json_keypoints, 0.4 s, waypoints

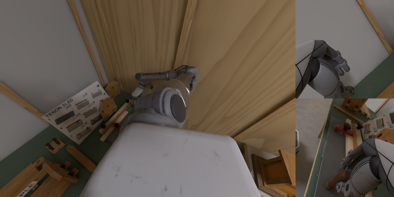R 242 -646 929, -2 0 -100, 64 77 -1, 23, tips 15 31 133, 25 69 134, 6 71 134, -11 46 60. L 692 117 1202, 33 -23 -91, -75 52 -41, 32, tips 15 -27 134, 25 -75 135, 7 -74 135, -11 -75 131. Base. Head -81 46. Camera 66 -82 1590, 11 -69 -72, -99 -16 0
{"right": {"points": [244.1, -646.1, 1048.9, 228.3, -662.8, 929.2, 256.0, -629.4, 928.7], "thumb": [15.3, 30.5, 133.4], "index": [25.5, 69.4, 134.5], "middle": [6.2, 70.8, 134.4], "ring": [-10.7, 46.5, 60.4]}, "left": {"points": [651.9, 145.1, 1312.1, 672.6, 130.9, 1192.0, 711.4, 103.9, 1212.9], "thumb": [14.6, -26.7, 134.3], "index": [24.6, -74.8, 135.1], "middle": [6.8, -74.3, 135.0], "ring": [-11.4, -75.2, 131.1]}, "base": [0.0, 0.0, 0.000], "head": [-1.415, 0.800]}

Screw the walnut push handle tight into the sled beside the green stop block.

{"right": {"points": [242.5, -646.2, 1048.9, 227.2, -647.5, 929.0, 255.7, -645.0, 928.8], "thumb": [18.4, 67.9, 117.3], "index": [22.6, 52.9, 128.9], "middle": [5.7, 52.2, 126.1]}, "left": {"points": [652.0, 145.4, 1312.0, 672.8, 131.3, 1191.9, 711.5, 104.3, 1212.9], "thumb": [14.9, -27.2, 134.3]}, "base": [0.1, 0.0, 0.000], "head": [-1.413, 0.800]}
